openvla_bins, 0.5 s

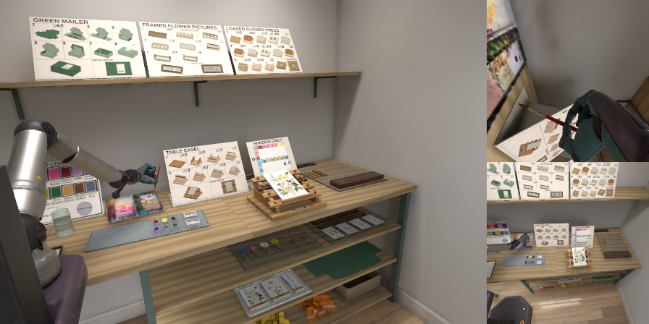R -416 86 1310, 71 33 62, -39 -56 73, 0, tips 18 36 107, 19 53 108, 6 44 67, -10 41 61, -21 40 55. Base. Camera 580, -4 -96 -27

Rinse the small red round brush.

142 93 50 128 128 128 0 128 128 128 128 128 128 128 128 128 128 128 128 128 128 128 128 128 128
